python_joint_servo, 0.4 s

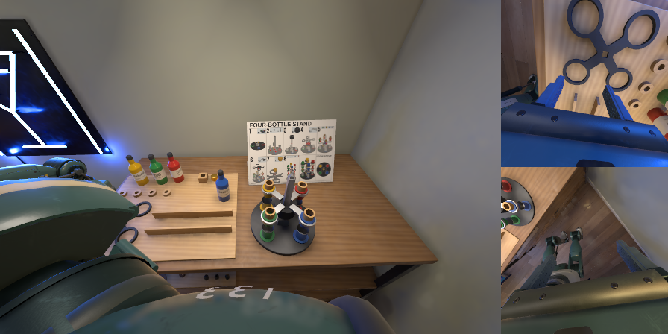R joints -6 125 38 117 -45 96 -136, 310 -278 461, 0 0 -100, 0 -100 0, 110. L joints 79 123 -108 105 -90 62 -80, 147 603 111, 2 -1 -100, 86 50 1, 70. Torso joints 440. Base. Head 30 40. Camera 103 42 598, 66 38 -64, 50 -87 0
right.servo_j([-0.112, 2.188, 0.671, 2.044, -0.787, 1.678, -2.371])
right.gripper.move(0.110)
left.servo_j([1.379, 2.145, -1.880, 1.824, -1.563, 1.079, -1.389])
left.gripper.move(0.070)
torso.move(0.440)
base.move(0.000, 0.000, 0.000)
head.move(0.523, 0.699)

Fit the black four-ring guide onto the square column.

right.servo_j([-0.112, 2.185, 0.669, 2.049, -0.790, 1.676, -2.369])
left.servo_j([1.410, 1.997, -1.964, 1.518, -1.450, 1.024, -1.535])
head.move(0.522, 0.699)
